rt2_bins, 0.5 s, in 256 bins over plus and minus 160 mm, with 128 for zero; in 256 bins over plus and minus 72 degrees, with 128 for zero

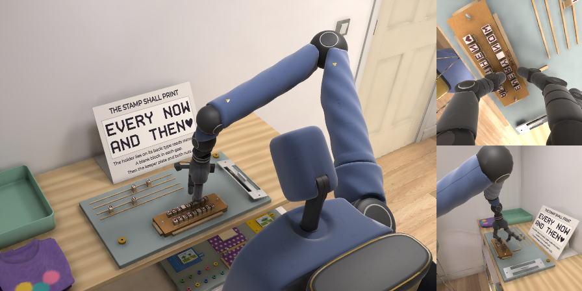R 633 -61 96, 12 1 -99, 87 -48 10, 71, tips 0 -18 177, 15 24 179, -15 126 155. Base. Camera -498 650 1310, 66 -46 -60, -54 -84 6

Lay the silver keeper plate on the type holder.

0 131 115 128 131 128 109 135 128 113 116 128 138 114 128 90 146 128 128 128
